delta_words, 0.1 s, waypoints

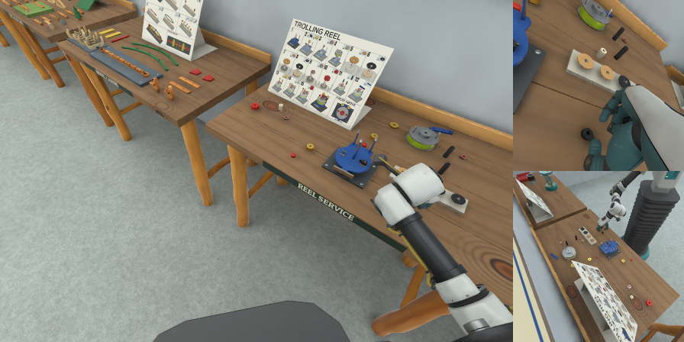R 419 608 381, 0 100 0, 82 0 57, 15, tips 17 26 106, 17 68 108, 7 44 74, -10 40 66, -22 39 59. Base. Camera 1483, 0 77 64, 100 0 0

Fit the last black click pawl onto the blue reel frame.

R left 2 down 10 away 1 ccw 10 open 1t500500500i500500500m500500499r500500500l500500500 B500501500
